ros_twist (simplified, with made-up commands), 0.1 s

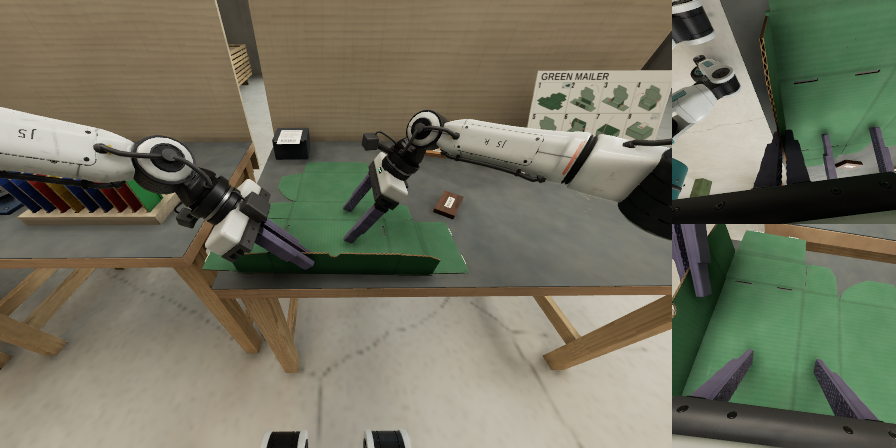R 556 -37 799, 1 51 -86, 100 -2 0, 100. L 412 56 834, 0 -64 -77, 100 0 1, 7. Base. Head 0 44. Camera 150 -1 1180, 72 0 -69, -1 -100 0

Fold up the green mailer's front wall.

right_twist: {linear: {x: 0.000, y: 0.000, z: 0.000}, angular: {x: 0.00, y: 0.00, z: 0.00}}
right_gripper: {position: 0.100}
left_twist: {linear: {x: 0.000, y: 0.000, z: 0.000}, angular: {x: 0.00, y: 0.00, z: 0.00}}
left_gripper: {position: 0.000}
cmd_vel: {linear: {x: 0.000, y: 0.000}, angular: {z: 0.00}}
head: {pan: 0.00, tilt: 0.00}
